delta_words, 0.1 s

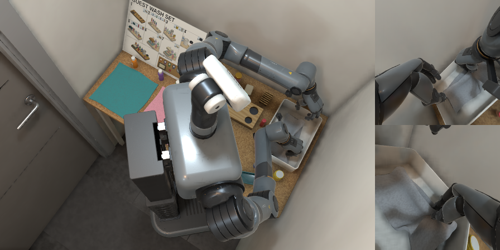R 467 1368 415, -1 100 0, 96 1 -27, 1, tips 17 35 125, 24 52 125, 6 53 125, -13 48 121. L 502 1228 534, -6 100 5, -74 -8 67, 36, tips 17 -20 124, 26 -73 125, 6 -73 125, -15 -74 120. Base. Camera 1408, 0 93 36, 100 0 0

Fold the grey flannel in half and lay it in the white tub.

R right 2 near 2 tipaway 0 close 1t505539480i498477489m500488493r500500500 L right 0 close 1t500500500i500500500m500499500r500500500
